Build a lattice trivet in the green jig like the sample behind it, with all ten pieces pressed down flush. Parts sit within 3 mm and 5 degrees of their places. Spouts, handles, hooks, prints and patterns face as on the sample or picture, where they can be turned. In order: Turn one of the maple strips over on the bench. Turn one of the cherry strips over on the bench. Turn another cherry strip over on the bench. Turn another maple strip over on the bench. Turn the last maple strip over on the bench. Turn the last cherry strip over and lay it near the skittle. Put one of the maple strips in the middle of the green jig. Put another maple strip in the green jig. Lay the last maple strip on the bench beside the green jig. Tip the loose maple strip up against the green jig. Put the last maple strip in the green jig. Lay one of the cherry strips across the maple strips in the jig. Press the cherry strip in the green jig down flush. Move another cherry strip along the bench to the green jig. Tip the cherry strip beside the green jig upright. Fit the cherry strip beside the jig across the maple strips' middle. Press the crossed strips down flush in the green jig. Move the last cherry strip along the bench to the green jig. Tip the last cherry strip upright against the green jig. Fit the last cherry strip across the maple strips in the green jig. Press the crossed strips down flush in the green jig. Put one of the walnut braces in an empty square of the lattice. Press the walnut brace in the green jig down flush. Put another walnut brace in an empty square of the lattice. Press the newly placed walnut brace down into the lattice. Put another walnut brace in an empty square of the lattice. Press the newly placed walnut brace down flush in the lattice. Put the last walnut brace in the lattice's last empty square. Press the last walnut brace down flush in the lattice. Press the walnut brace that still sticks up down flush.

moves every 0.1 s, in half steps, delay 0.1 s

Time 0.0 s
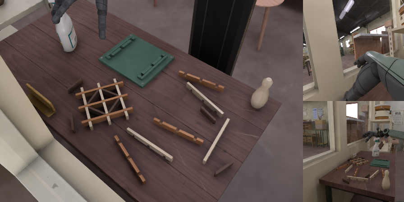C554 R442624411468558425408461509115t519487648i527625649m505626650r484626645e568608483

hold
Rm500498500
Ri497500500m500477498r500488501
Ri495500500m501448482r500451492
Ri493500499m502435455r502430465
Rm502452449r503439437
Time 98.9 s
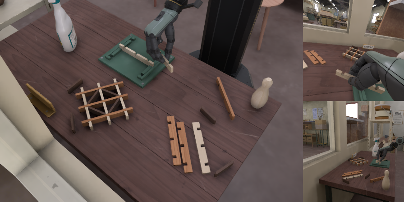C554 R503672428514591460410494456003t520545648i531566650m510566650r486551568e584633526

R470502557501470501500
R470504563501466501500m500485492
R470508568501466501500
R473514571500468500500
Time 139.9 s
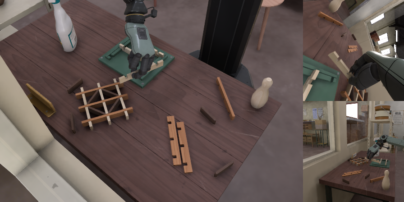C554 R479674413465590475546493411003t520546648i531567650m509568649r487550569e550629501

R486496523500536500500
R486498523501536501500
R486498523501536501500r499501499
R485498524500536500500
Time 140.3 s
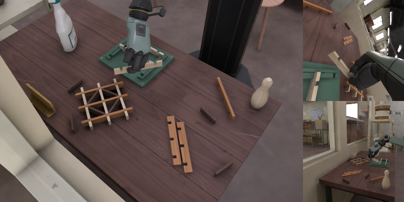C554 R476674418459590486519494402003t520546648i531567650m509568649r487551568e557631505

R485500524500534500500
R486500523500534500500
R485500521501536501500
R483500523501536501500
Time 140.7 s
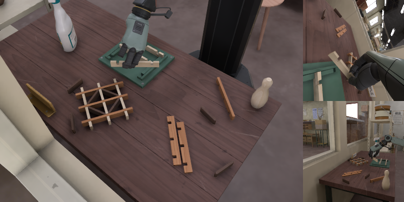C554 R472673424458591498492494401003t520546648i531567650m509568649r486551567e561632508

R485502524500536500500
R485502524500536500500
R483500523500536500500
R483502523500536500500
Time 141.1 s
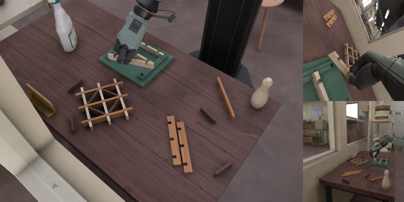C554 R468674430459591510465494407003t520546648i531567650m509568649r486551567e564632509

R485504524501536501500
R482508527501534501500
R481512529500532500500
R488520519500520500500
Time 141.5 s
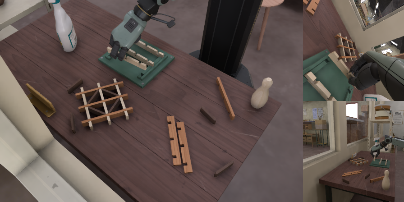C554 R465675436463591520441494419003t520546648i531567650m509568649r486551567e564632508

R496524507
R500514503
hold
R500500500
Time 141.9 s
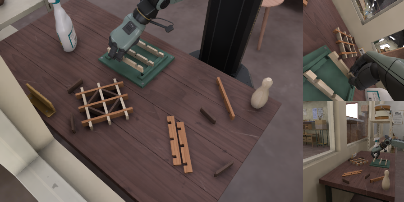C554 R463679438464591522437494423003t520546648i531567650m509568649r486551567e564632508

Rt505530487i496484493
hold
hold
hold
hold
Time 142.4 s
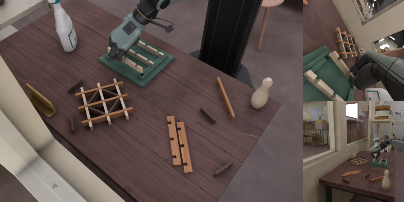C554 R463679438464591522437494423003t520546648i530567650m509568649r486551567e564632508

R501512501494500500500
R501524504490498502500
R503522506493498502500
R501512501
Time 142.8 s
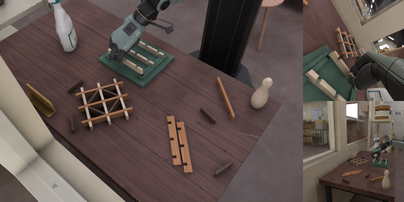C554 R463682438464591519437491423003t520546648i530567650m509568649r486551567e565633510

R500508500
R500510500
R500510500
R500508500
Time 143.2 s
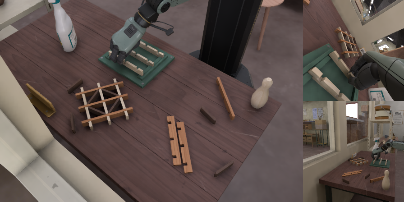C554 R464684439463591518438490423003t520546648i530567650m509568649r486551567e566633510

R500508500
R501510499
hold
R500506500
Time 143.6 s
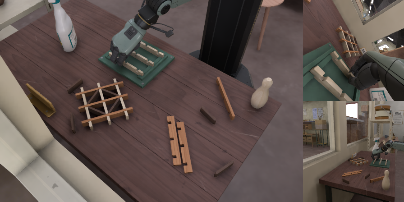C554 R464686438463591518438490423003t520546648i530567650m509568649r486551567e566633510

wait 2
R500504500t502516495i499492497m499493497
R500502500t501500500i500499500m500499500
Rt500499500i500501500m500501500
hold
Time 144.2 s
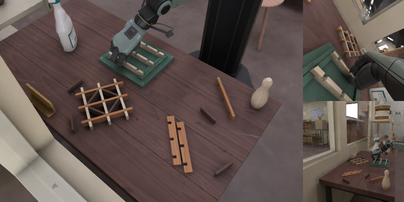C554 R464686438463591518438490422005t520544649i530568650m509568649r486551567e566633510

Rt500500499i500501500m500501500
R500498500i500501500m500501500
R500488500t500496500i500505500m500505500r500500501
R504472499t500492500i500508500m500508500r500498506
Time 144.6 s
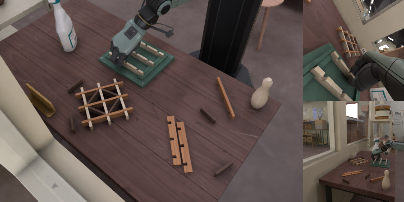C554 R464686438463591518438490422008t520543648i530569650m509570649r486551567e566633510

R523454491499502499500m499506500r501497508
R545446482497504497500t500496500i501503500r501497508
R569456472493510490500m499500500r501499506
R587472465486518483500r500500504
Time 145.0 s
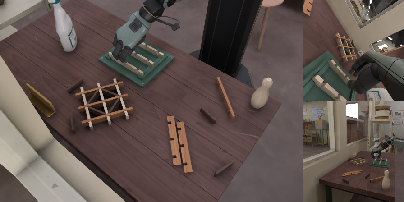C554 R471676436465592516436489424022t519535648i530576650m508577649r487548576e568633511

R594482461481522479500r500500503
R597490461480522478500
R599494462479522479500r500500501
R597496463479524479500
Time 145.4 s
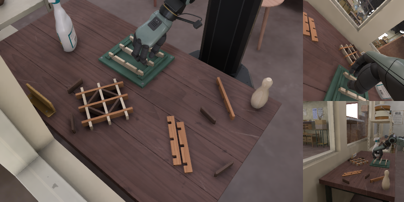C554 R492672427481598507423490437022t519536648i531576650m508577649r487548579e572633514

R600498463476524479500
R600500463474524481500
R599502465474522483500
R600506463474522483500
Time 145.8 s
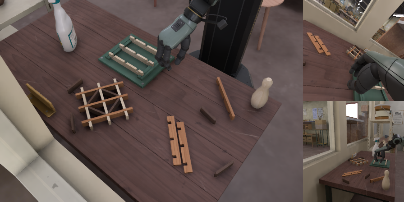C554 R515672418495599491412491454022t519536648i531576650m508577649r487548580e575633519

R600506463473522485500
R600508463473522488500
R600510463472524489500
R599514465472522489500
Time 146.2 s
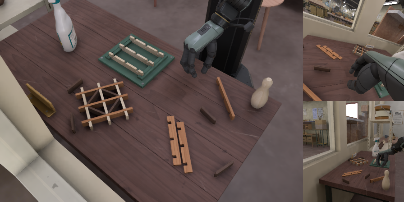C554 R538673409501596471404492472022t519536648i531576650m508577649r487548580e576633523

R591518466477516492500
R580522469486510495500
R551526480493506496500
R520526491
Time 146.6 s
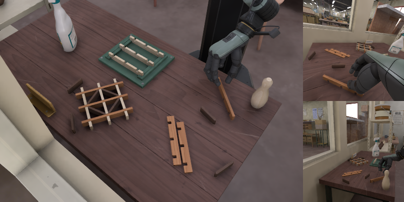C554 R556677402500590457401493485022t519536648i531576650m508576649r487548580e574633521

R504518499
hold
R499500501
hold
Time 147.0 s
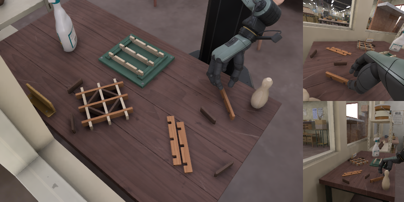C554 R558680402501590456401494485022t519536648i531576650m508576649r487548580e574633520

hold
R500508500
R500516500
R500528500
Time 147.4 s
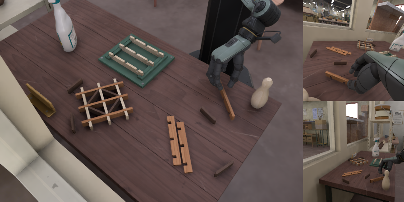C554 R558681402501590456401494485022t519536648i531576650m508576649r487548580e574633520

R500536500
R500530500
R500520500
hold
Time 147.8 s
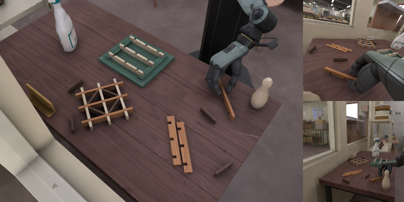C554 R558688402501590456401494485022t519536648i531576650m508576649r487548580e574633520

hold
R500500500
hold
Rt500501500i500498500m500499500
Rt500504500i500495500m500496500
R500502500
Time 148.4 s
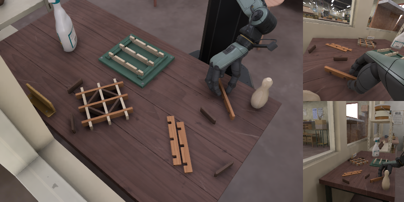C554 R558688402501590456401494485020t520536648i531575650m508576649r487548580e574633520

Rt500504500i500495500m500496500
Rt500503500i500495500m500496500
Rt500503500i500495500m500496500
Rt500503500i500494500m500496500
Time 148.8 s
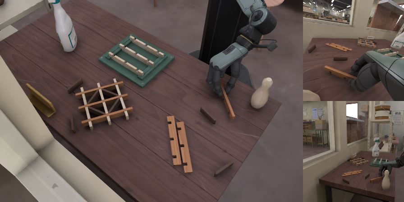C554 R558689402501590456401494485010t520541648i531569650m508571649r487548580e574633520

Rt500504500i500494499m500496500
Rt500499500i500500499m500496500
Rm500496500
R500498500t500502500i499498500m500501500
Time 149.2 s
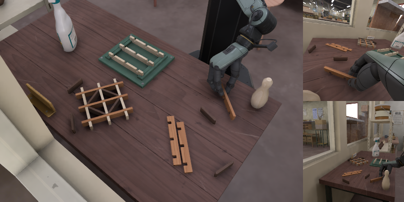C554 R558689402501590456401494485007t520540649i531566650m508566650r487548580e574633520

R500488500t501515496i498492498m500496498r500500499
R497472500t502527491i497486496m499491495r500500496
R493446504t504534486i496483493m499485492
R483426512500504500500t504532486r500500496
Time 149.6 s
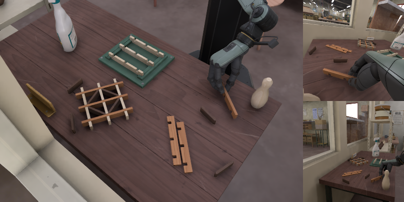C554 R557684402501590456401494485003t519543649i531565650m508566650r487548577e574633520

R459432530500512500500t505532486i496483493m498484492r500500497
R436448546500518500500r500500497
R420464556500524500500r500500497
R416480560500526500500i497482492m500485492r500501497
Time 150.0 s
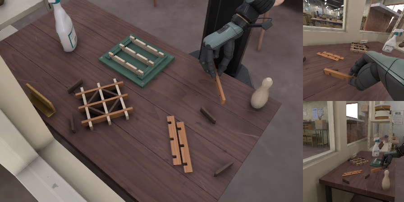C554 R547670409497590456400494495002t519544648i530565651m507565649r487548573e574633524

R413490561499528501500
R412494562500528503500r500501497
R412496562500528503500
R412498562499528501500
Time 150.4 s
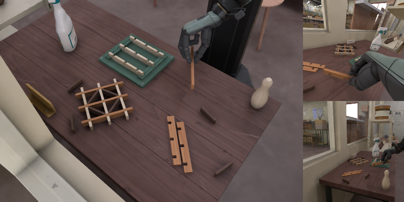C554 R527668423489590457401495515002t519544648i530565650m509565649r487549570e576633530

R412500562499528501500r500502498
R412502562501528501500
R412502562501528501500
R413504561500528503500
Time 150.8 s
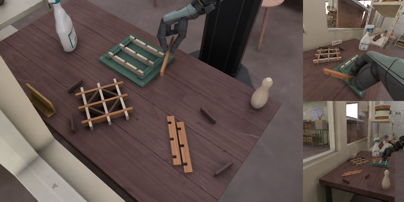C554 R507668436481590460406495534002t519544648i531565650m509565649r487551567e580632532

R413506561500528503500
R412508562500528503500
R412508562500528503500
R413512561501528501500
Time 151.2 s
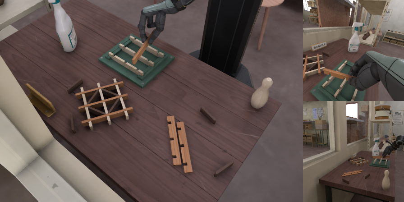C554 R488669450473589464415495552002t519544648i531565650m509565649r487551567e581633528

R417516556501522501500
R430522549501514501500
R457526530
R483526512
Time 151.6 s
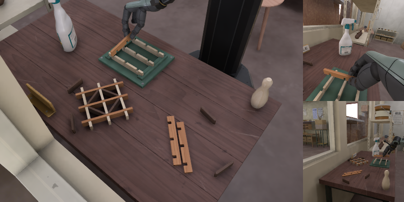C554 R471673461469589468423495563002t520544648i531565650m509565649r487551567e579633522

R497516503
R500506500501502501500
hold
hold
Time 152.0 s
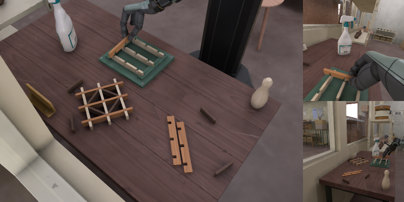C554 R470675462468589469423494564002t520544648i531565650m509565649r487551567e578633521

hold
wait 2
R501512501496506504500
R503522503492510506500
R501518501494508503500
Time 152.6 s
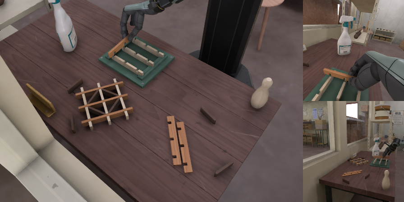C554 R470676462466589469425494565002t520544648i531565650m509565649r487551567e579633521

R500510500499504501500
R500510500
R500510500
R500508500
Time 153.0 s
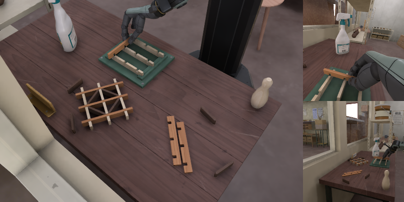C554 R470680462463587468427494568002t520544648i531565650m509565649r487551567e579633522

R500508500
R500510500
R500510500
R500510500
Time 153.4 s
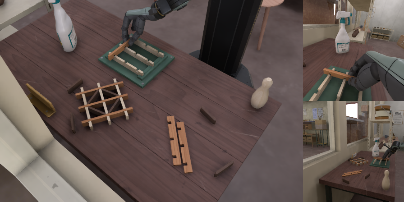C554 R470682462463587468427494568002t520544648i531565650m509565649r487551567e579633522

R500510500
R501510501
R501514501
R500516500
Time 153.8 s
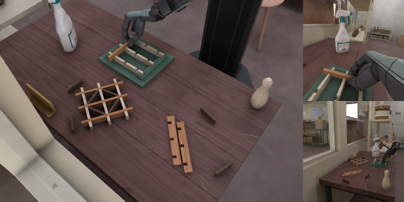C554 R470683462463587467427494568002t520544648i531565650m509565649r487551567e579633522

hold
hold
hold
hold
